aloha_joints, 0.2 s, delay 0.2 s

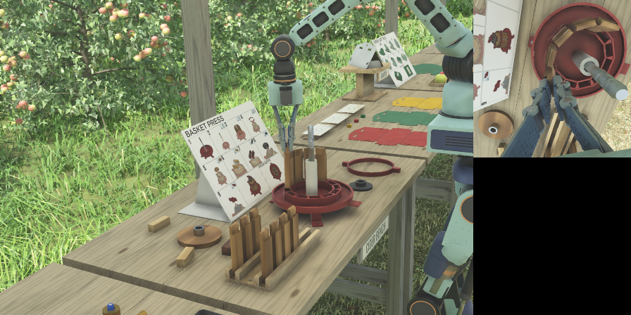R joints -55 38 -27 92 20 55 81, 463 317 1008, 0 0 -100, -87 -50 0, 7. Torso joints 425. Base. Camera -280 1793 1509, 50 -81 -31, -86 -51 -6
[-0.964, 0.669, -0.472, 1.603, 0.353, 0.954, 1.419, 0.05, 0.425, 0.000, 0.000, 0.000]

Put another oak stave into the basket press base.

[-0.959, 0.686, -0.465, 1.614, 0.364, 0.926, 1.417, 0.00, 0.425, 0.000, 0.000, 0.000]
